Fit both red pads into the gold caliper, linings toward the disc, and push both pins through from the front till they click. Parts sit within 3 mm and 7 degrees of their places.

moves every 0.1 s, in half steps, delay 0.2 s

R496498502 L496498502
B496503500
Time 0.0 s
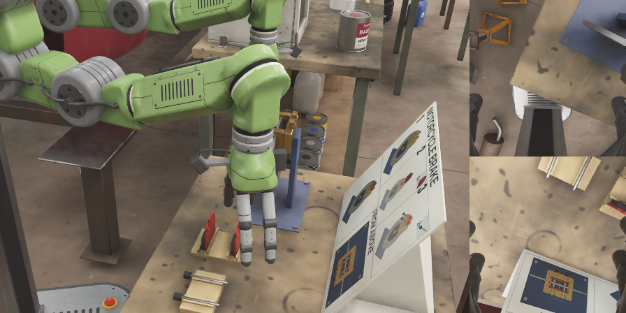C530 R507632421500600500483500598126t518426647i518574647m482574647r482426647e441590456 L519631536500600500517500402126t518574647i518426647m482426647r482574647e445583556

B485509500
B471517500
R487490506 B461523500
B456526500
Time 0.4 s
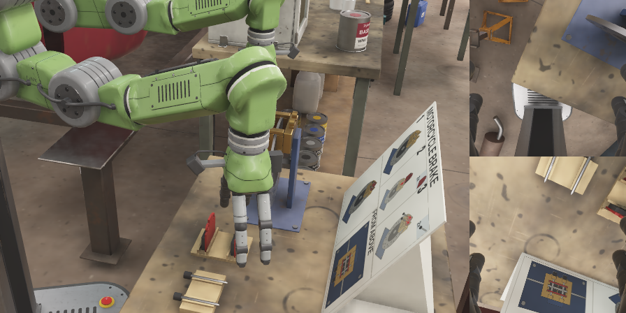C530 R502633423499600500483499598126t518426647i518574647m482574647r482426647e434590458 L513632538499600500517501402126t518574647i518426647m482426647r482574647e438583559

B457524500
B465520500
B478513500
hold
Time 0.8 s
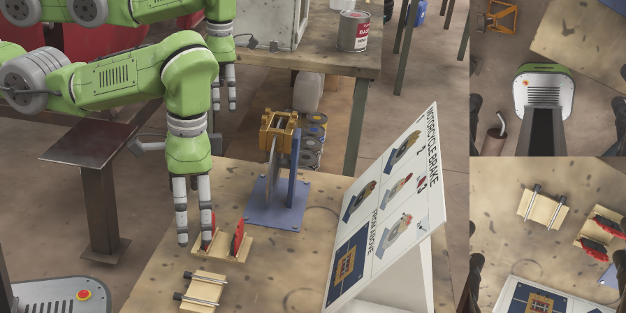C530 R481630431501600500483500598126t518426647i518574647m482574647r482426647e419589464 L492630546501600500517500402126t518574647i518426647m482426647r482574647e422584564

hold
L512506496
hold
hold
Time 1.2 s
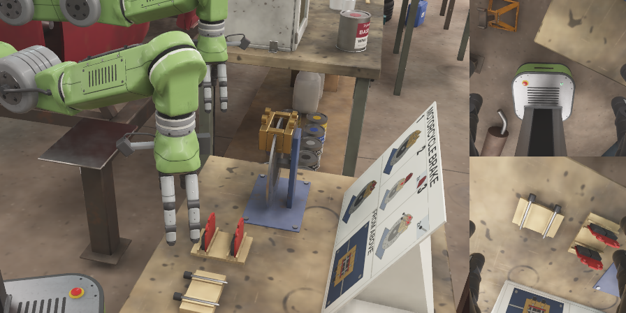C530 R480632431499600500483500598126t518426647i518574647m482574647r482426647e414590466 L491632547499600500517500402126t518574647i518426647m482426647r482574647e417583566

hold
hold
hold
hold
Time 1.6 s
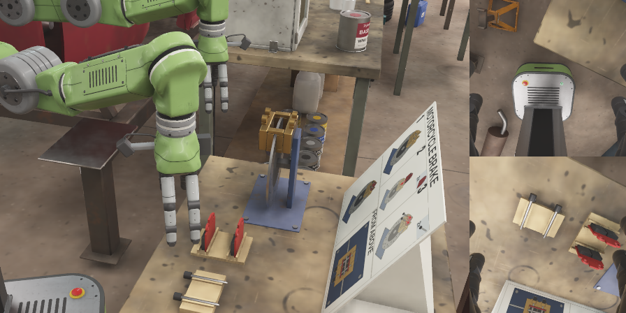C530 R478631432500600500483500598126t518426647i518574647m482574647r482426647e413590466 L490631547500600500517500402126t518574647i518426647m482426647r482574647e417583566

hold
R508504512500508500500t500504500i500496500m500496500r500504500 L500498513500498500500
R514508524500520500500t500509500i500491500m500491500r500509500 L499496530500496500500
R523512533499544498500t500512500i500489500m500489500r500511500 L503498547500490500500
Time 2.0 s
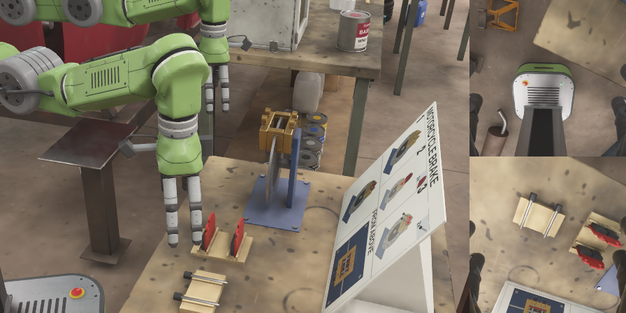C530 R480632432499600500485500599126t518427647i518573647m482573647r482427647e414590466 L491631548500600500518500402126t518574647i518426647m482426647r482574647e417583567

R532516538499568498500t500510500i500489500m500489500r500511500 L510500560500486500500
R536520540500580500500t500507500i500489500m500489500r500511500 L511500564499484498500
R537522539500584500500t500505500i500489500m500489500r500511500 L510498560500486500500
R537520539499584498500t500505500i500489500m500489500r500511500 L504498545500490500500
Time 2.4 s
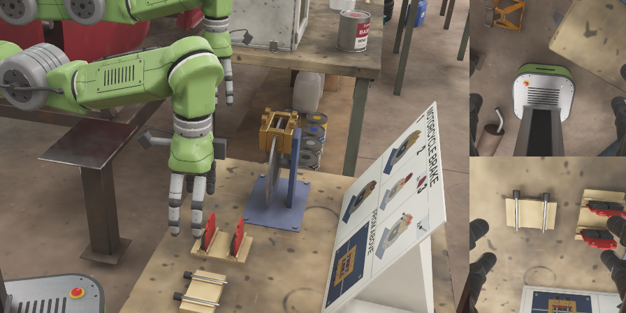C530 R487636440499600500530500595101t518441647i518558647m482558647r482442647e417588468 L493631559500600500527500404126t518574647i518426647m482426647r482574647e418584572

R535520539499584498500t500506500i500489500m500489500r500511500 L502498530
R533520539499584498500t500507500i500489500m500489500r500511500 L496498515502498499500
R533518539501582497500t500508500i500489500m500489500r500511500 L496498506
R533518539501582497500t500509500i500489500m500489500r500511500
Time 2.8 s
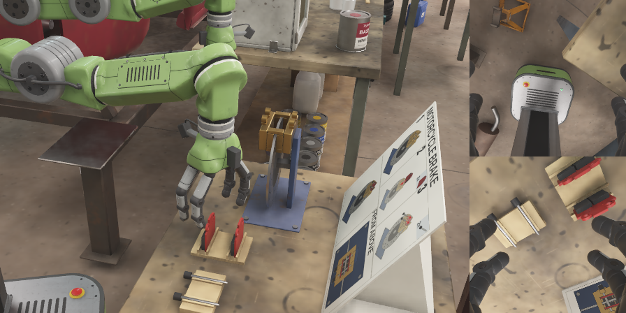C530 R494641447499600500576501565083t518447647i518546647m482546647r482454647e421586470 L494631566500600500531500405126t518574647i518426647m482426647r482574647e418584574

R536520540499584498500t500509500i500488500m500488500r500512500e529494510
R536520540499582498500t500509500i500488500m500488500r500512500e532506511 L498498501e504498500
R535520539499576498500t500510500i500487500m500487500r500513500
R528514533501552497500t500512499i500487499m500487499r500513499
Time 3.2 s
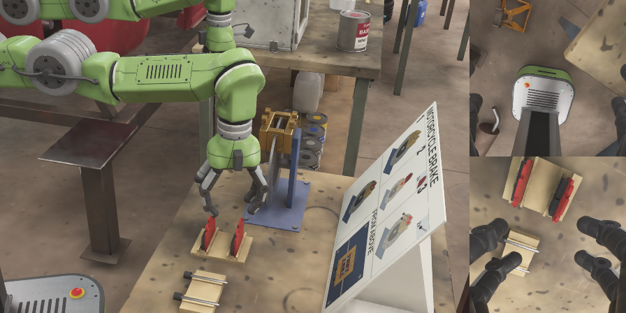C530 R503645455499600500600501508058t518458647i518533647m482533647r482467647e426584472 L494631566500600500532500405126t518574647i518426647m482426647r482574647e418584574

R519508524501526497500t500512499i500487499m500487499r500513499
R509504513t500512500i500494500m500494500r500506500
R500500504500502500500t500511500i500495500m500495500r500505500
Rt500511500
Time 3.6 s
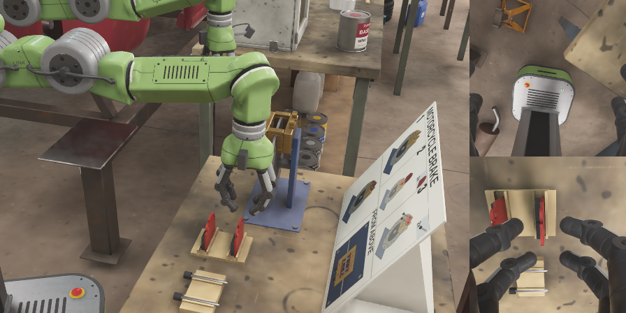C530 R509649462500600500597500475026t518475646i518517647m482517647r482483647e432584474 L494631566500600500532500405126t518574647i518426647m482426647r482574647e418583574

Rt500506498i500487496m500487496r500513496
Rt500501500i500499500m500499500r500501500
Rt500502499i500498499m500498499r500502499
R496496502t500510497i500489495m500489495r500511495 L495498503
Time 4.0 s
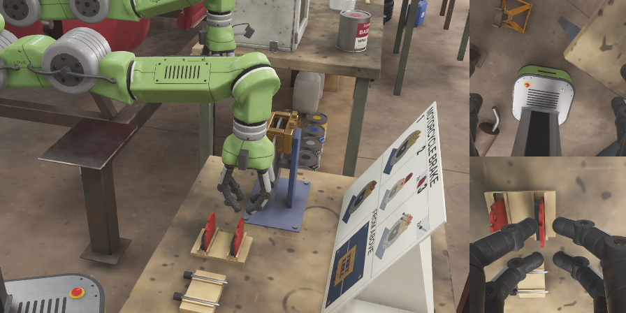C530 R509649461499600500597500474009t518484646i518510645m482510645r482490645e432584474 L494631566500600500532500405126t518574647i518426647m482426647r482574647e418583574

R495496503t500500501i500503501m500503501r500497501
Rt500499501i500501501m500501501r500499501
Rt500496502i500509503m500507502r500493502 L496498502
hold
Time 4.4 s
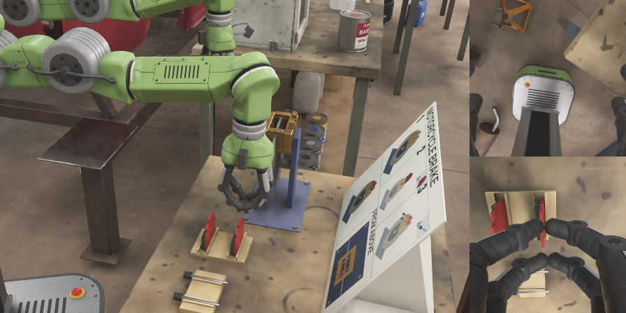C530 R508649462500600500597500474007t518486646i518509645m482510645r482490645e432584474 L494631566500600500532500405126t518574647i518426647m482426647r482574647e418583574

Rm500504501r500496501
R495502498
R490508489
R486518480
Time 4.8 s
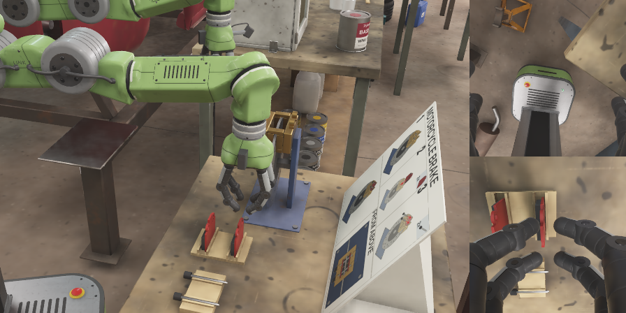C530 R508649461500600500597500475012t518485646i518514646m482514646r482486646e432584474 L494631566500600500532500405126t518574647i518426647m482426647r482574647e418583574

R484526477
R485528478499500498500
R488526486
R492524493
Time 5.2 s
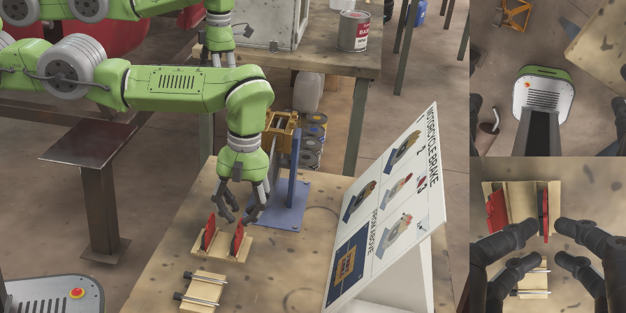C530 R506654457500600500597500474013t518485646i518514646m482514646r482486646e430586473 L494631566500600500532500405126t518574647i518426647m482426647r482574647e418583574

R495522498
R498514501
R498506501
hold
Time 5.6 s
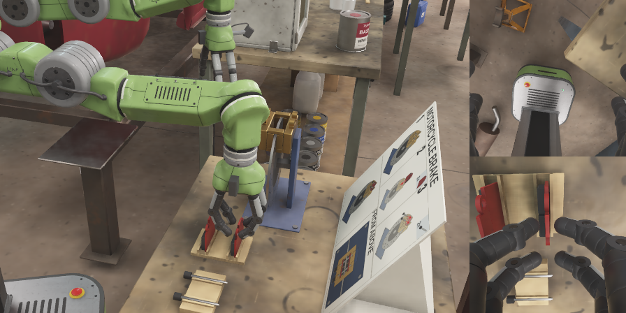C530 R505659455500600500597500474013t518485646i518514646m482514646r482486646e429589472 L494631566500600500532500405126t518574647i518426647m482426647r482574647e418583574

R496498502
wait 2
Rt500502500i500498500m500498500r500502500
Rt500505500i500496500m500496500r500504500
Rm500496500r500504500
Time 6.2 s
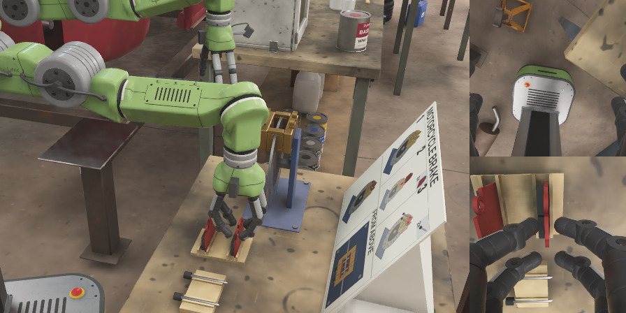C530 R505660455500600500597500474013t518485646i518514646m482514646r482486646e429589472 L494631566500600500532500405126t518574647i518426647m482426647r482574647e418583574

Rt500505500i500496500m500496500r500504500
Rt500505500i500496500m500496500r500504500
Rt500505500i500496500m500495500r500505500
Rt500499500i500501500m500495500r500505500
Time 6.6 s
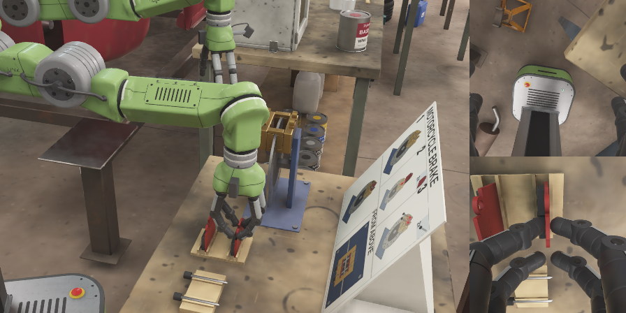C530 R505660455500600500597500474003t518491647i518510646m482510646r482490646e429589472 L494631566500600500532500405126t518574647i518426647m482426647r482574647e418583574

Rt500504498i500494497m500496498r500504498
Rt500510495i500485493m500487493r500513493
Rt500517491i500477488m500479487r500521487
Rt500517491i500476487m500478487r500522487
hold
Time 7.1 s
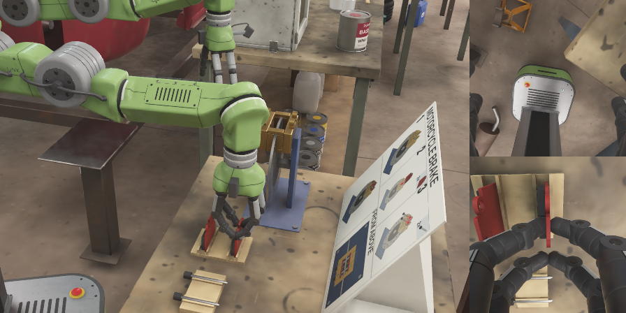C530 R505660455500600500597500474000t518494646i518508646m482505645r482495645e429589472 L494631566500600500532500405126t518574647i518426647m482426647r482574647e418583574

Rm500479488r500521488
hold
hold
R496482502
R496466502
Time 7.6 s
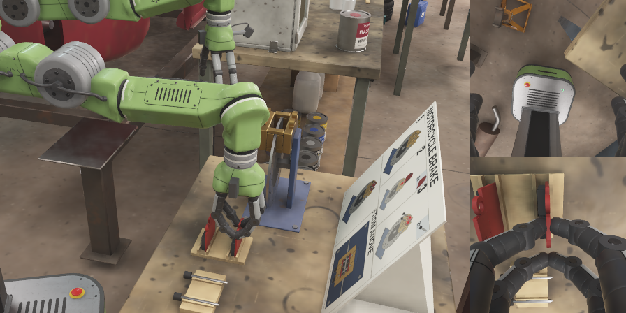C530 R505660455500600500597500474000t518494646i518508646m482505645r482495645e429589472 L494631566500600500532500405126t518574647i518426647m482426647r482574647e418583574

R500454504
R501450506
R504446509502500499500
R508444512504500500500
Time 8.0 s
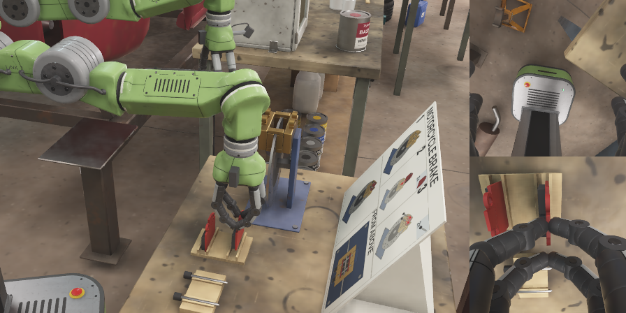C530 R505651456501600500597499474000t518497645i518504644m482505645r482495645e429586473 L494631566500600500532500405126t518574647i518426647m482426647r482574647e418583574

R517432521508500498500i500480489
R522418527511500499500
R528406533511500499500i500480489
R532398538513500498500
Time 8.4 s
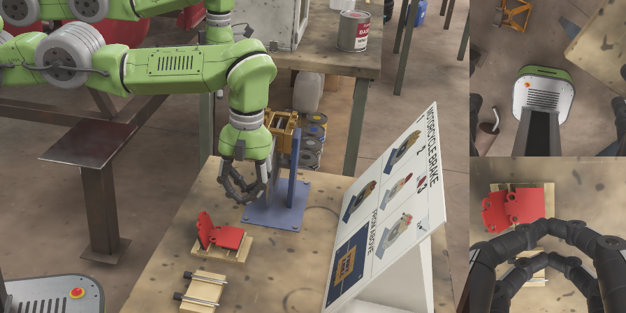C530 R508639459502600504597499474000t518496645i518505645m482505645r482495645e431581473 L494631566500600500532500405126t518574647i518426647m482426647r482574647e418583574

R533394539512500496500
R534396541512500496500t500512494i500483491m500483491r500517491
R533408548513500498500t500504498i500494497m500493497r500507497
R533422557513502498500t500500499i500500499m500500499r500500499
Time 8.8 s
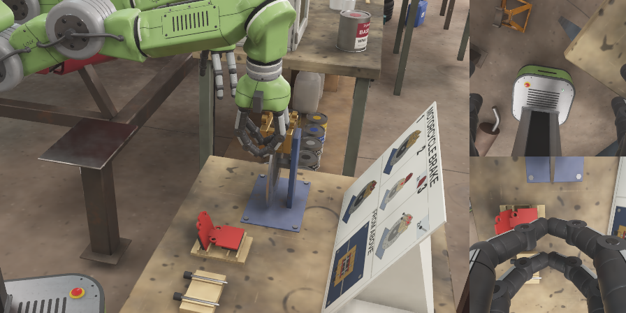C530 R517615468504599513597500474000t518495645i518505645m482505645r482495645e439564473 L494631566500600500532500405126t518574647i518426647m482426647r482574647e418583574

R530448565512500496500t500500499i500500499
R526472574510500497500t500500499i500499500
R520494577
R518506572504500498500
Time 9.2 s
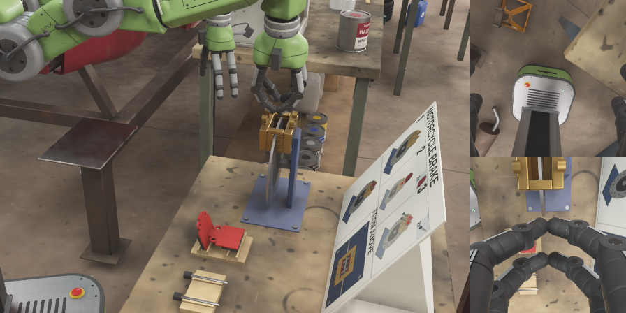C530 R524603482505598521597501474000t518493645i518507645m482507645r482493645e445557477 L494631566500600501532500405126t518574647i518426647m482426647r482574647e418583574

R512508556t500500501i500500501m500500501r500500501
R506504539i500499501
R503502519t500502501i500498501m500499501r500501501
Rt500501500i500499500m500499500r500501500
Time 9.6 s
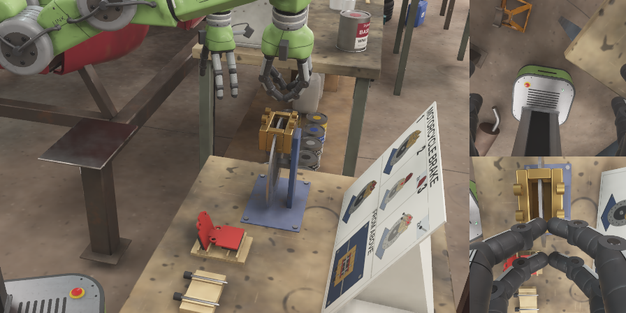C530 R527605494505597523597501474000t518492646i518507646m482507646r482493646e447557481 L494631567500600500532500405126t518574647i518426647m482426647r482574647e418583574

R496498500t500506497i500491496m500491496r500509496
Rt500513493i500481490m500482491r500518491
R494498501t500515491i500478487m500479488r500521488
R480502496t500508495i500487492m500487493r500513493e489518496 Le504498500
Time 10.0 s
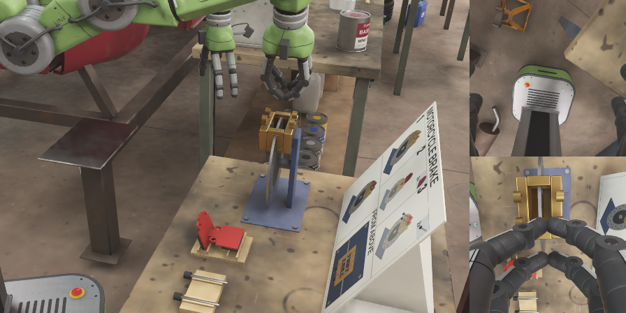C530 R528605495505597523597501474000t518494646i518505646m482506646r482494646e448558482 L494631566500600500532500405126t518574647i518426647m482426647r482574647e418583574

R462506487499500498500t500496499i500502498m500502498r500498498
R436512478496500497500t500488501i500512501m500512501r500488501
R413518469491502496500t500488501i500513502m500512502r500488502
R404540459487502495500t500492501
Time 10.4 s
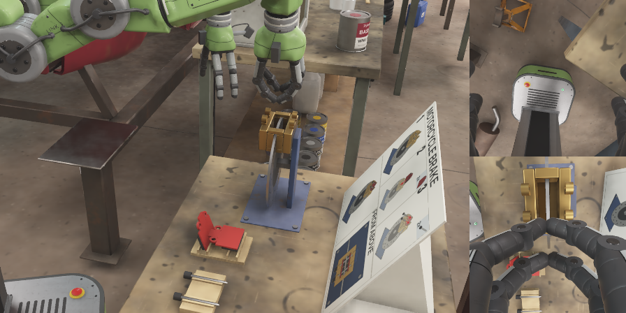C530 R523606493507597522597499474000t518492645i518506644m482507645r482493645e444561481 L494631567500600500532500405126t518574647i518426647m482426647r482574647e418583574

R405560453484500495500i500504501m500504501r500496501
R418578451482500495500t500501500m500501500r500499500
R430592450482502495500
R437598449481502494500
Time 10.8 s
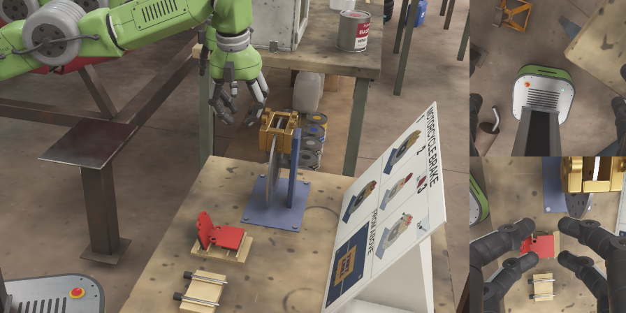C530 R503616484513598513596491474020t518482646i518517647m482517647r482483647e424573481 L493631566500600500532500405126t518574647i518426647m482426647r482574647e418583574

R439598450481502494500
R446590453484502495500t500501501i500499500m500499500r500501500
R453578459487500495500
R463556471492500497500
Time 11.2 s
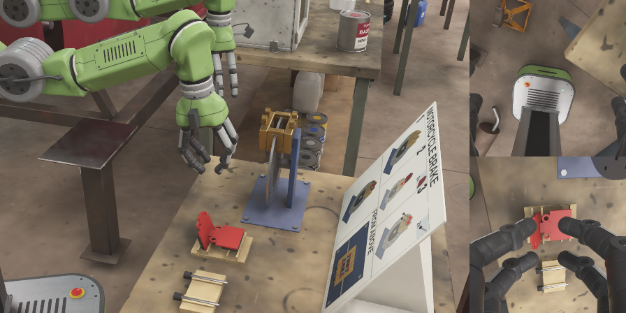C530 R489639471518598498595482474018t518483646i518517647m482517647r482483647e403594481 L494631566500600500532500405126t518574647i518426647m482426647r482574647e418583574

R476536483
R489516492
R496504497
hold
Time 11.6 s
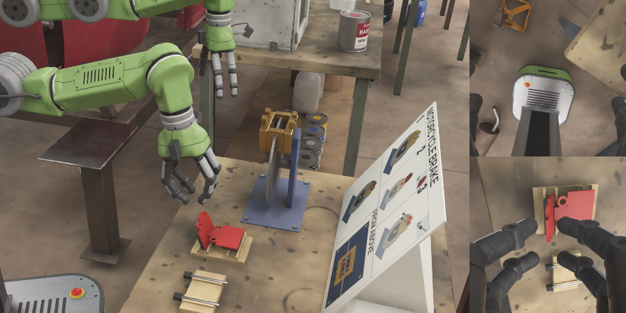C530 R484648466519598495595480474017t518484647i518517647m482516647r482484647e397598481 L493631566500600500532500405126t518574647i518426647m482426647r482574647e418583574

hold
R498508496t500502500i500498500m500498500r500502500
R498518492t500505498i500495498m500495498r500505498
R501526488t500501500i500498500m500498500r500502500
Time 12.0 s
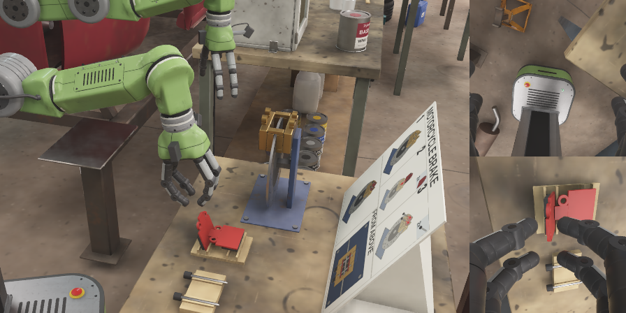C530 R484648466519598495595480474017t518484647i518517647m482516647r482484647e396599481 L494631566500600500532500405126t518574647i518426647m482426647r482574647e418583574

R502528486
R500530487
R501528488
R499526489
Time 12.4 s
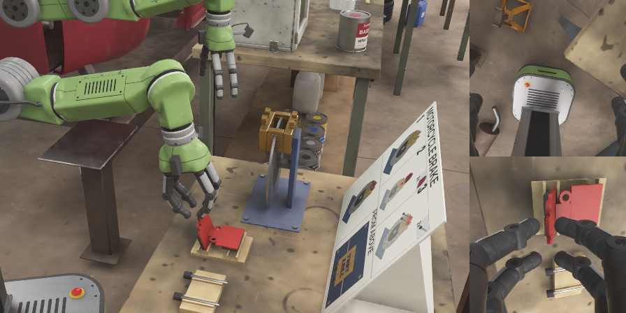C530 R485656463519598495595480474013t518486647i518514647m482514646r482486646e397601480 L494631566500600500532500405126t518574647i518426647m482426647r482574647e418583574

R499520489
R499510494
hold
hold
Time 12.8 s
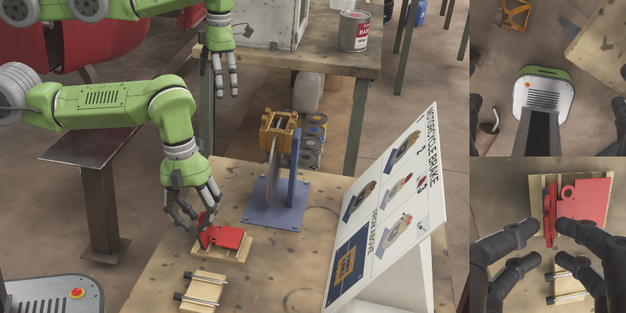C530 R485660461519598495595480474013t518486647i518514647m482514646r482486646e397603480 L494631566500600500532500405126t518574647i518426647m482426647r482574647e418583574

hold
Rt500506500i500495500m500495500r500505500
hold
Rt500506500i500495500m500495500r500505500
Rt500506500i500495500m500495500r500505500
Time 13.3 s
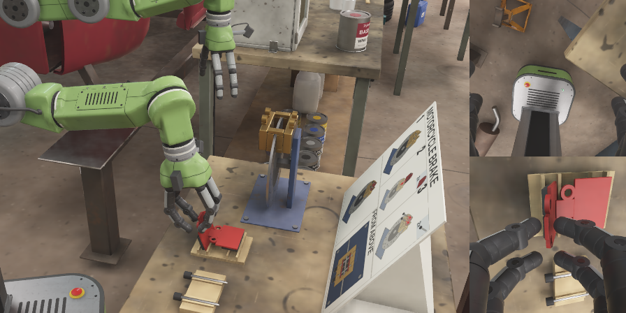C530 R485660461519598495595480474008t518489647i518512647m482512647r482488647e397603480 L494631566500600500532500405126t518574647i518426647m482426647r482574647e418583574

Rt500501500i500494500m500495500r500505500
Rt500502499i500497499m500499500r500501500
Rt500509495i500488494m500491495r500509495
Rt500516492i500481489m500482490r500518490
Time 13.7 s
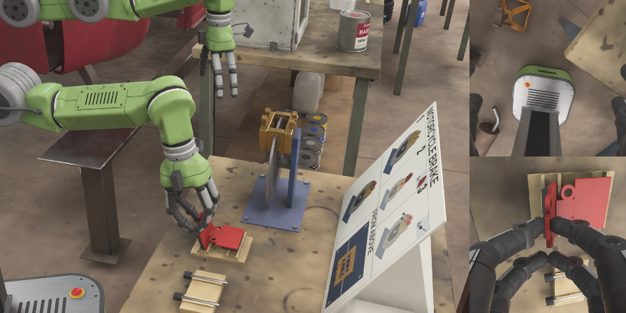C530 R485660461519598495595480474001t518492648i518509648m482507647r482493647e397603480 L494631566500600500532500405126t518574647i518426647m482426647r482574647e418583574

Rt500519490i500475486m500478487r500522487
R496492502i500476487
R493484504
R491476504
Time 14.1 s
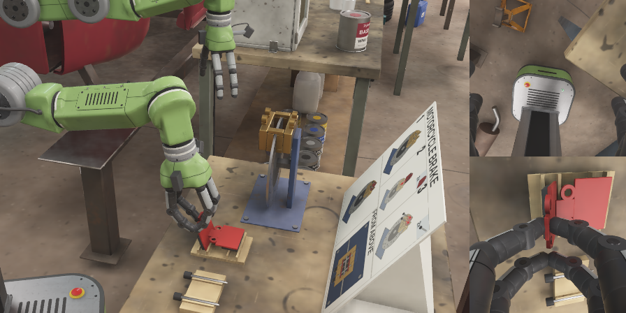C530 R485660461519598495595480474000t518494647i518508646m482505645r482495645e397603480 L494631566500600500532500405126t518574647i518426647m482426647r482574647e418583574

R490472503500500504500
R492468502504500512500
R496464502505500520500
R501464502507500523500
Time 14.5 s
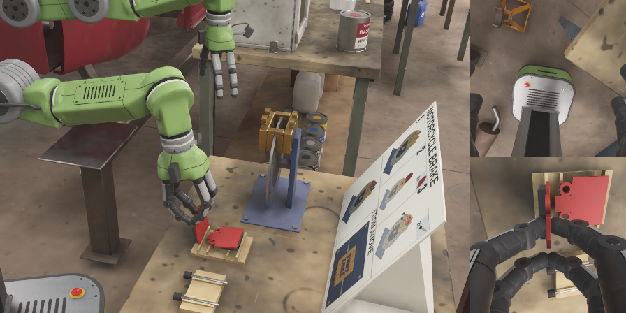C530 R484656461517598495595482474000t518494646i518508647m482505645r482495645e397601480 L493631566500600500532500405126t518574647i518426647m482426647r482574647e418583574

R501466502506500521500
R500474500504500513500
R497486499501500506500
hold
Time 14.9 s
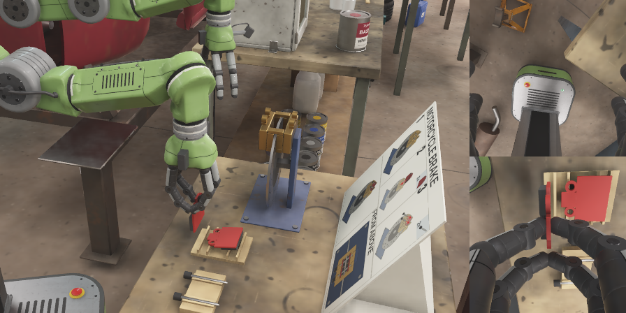C530 R484649461502600499597498474000t518494646i518508647m482505645r482495645e406594478 L494631566500600500532500405126t518574647i518426647m482426647r482574647e418583574

hold
hold
R501482502
R504466504502500499500t500516491i500475486e513498498 Le503498501
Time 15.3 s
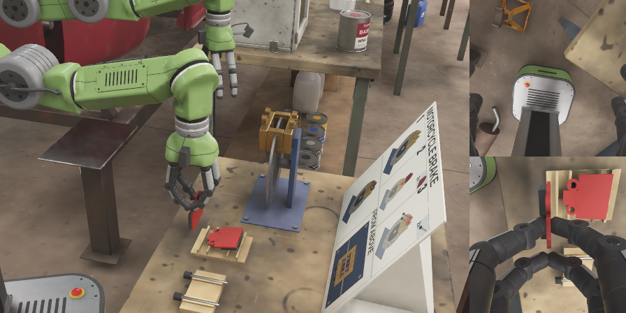C530 R483648461500600500597500474000t518494646i518508647m482505645r482495645e408593477 L493631566500600500532500405126t518574647i518426647m482426647r482574647e418583574

R515450508
R530440512504500500500
R548428516508500498500
R563420520511500499500
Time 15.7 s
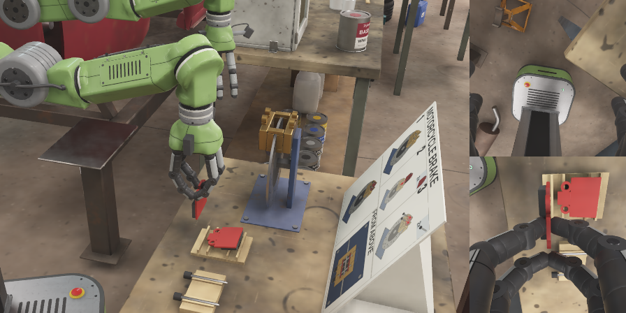C530 R487638463501600501597500474000t518494646i518508647m482505645r482495645e412589477 L494631566500600500532500405126t518574647i518426647m482426647r482574647e418583574

R571416523513500498500
R575414525512500496500
R573412526512500496500
R571412527513500496500
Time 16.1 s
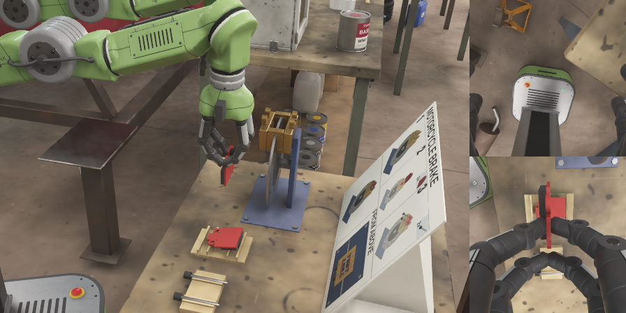C530 R501624467501600509597501474000t518494646i518508647m482505645r482495645e423579475 L494631566500600500532500405126t518574647i518426647m482426647r482574647e418583574

R569422535513500494500
R565436546511500495500
R554458560509500496500
R542480571509502496500
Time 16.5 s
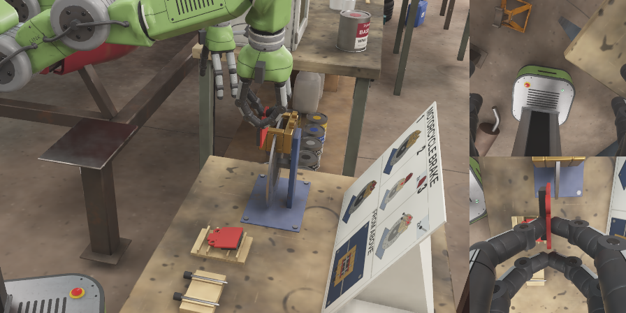C530 R517607474502598518597502474000t518494646i518508647m482505645r482495645e439564474 L494631566500600501532500405126t518574647i518426647m482426647r482574647e418583574

R528498573507502496500
R519506573
R511508559
R506506539501500497500 L496498502
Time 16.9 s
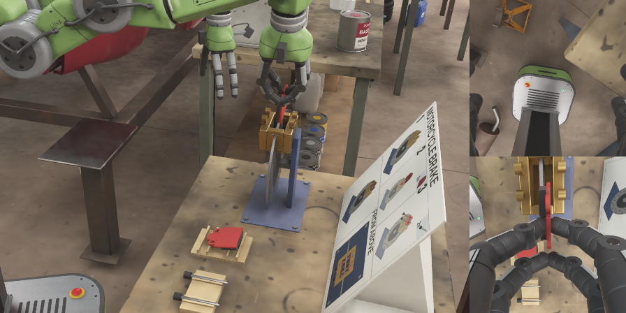C530 R526604489503597523596503474000t518494646i518508647m482505645r482495645e447557478 L494631566500600500532500405126t518574647i518426647m482426647r482574647e418583574

R503502519
hold
hold
hold
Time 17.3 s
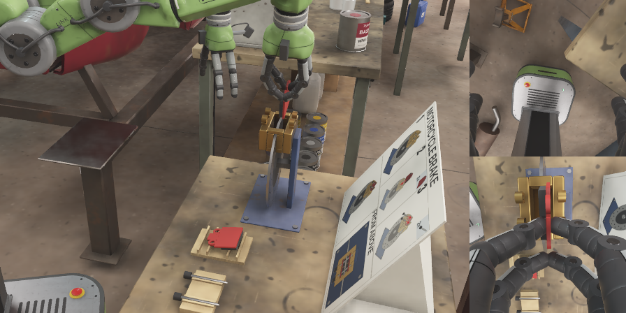C530 R528605496504597523596502474000t518494646i518508647m482505645r482495645e448558482 L494631567500600500532500405126t518574647i518426647m482426647r482574647e418583574

hold
hold
R496502502
R496506502
R496508502502498499500e506516499 Le504498500
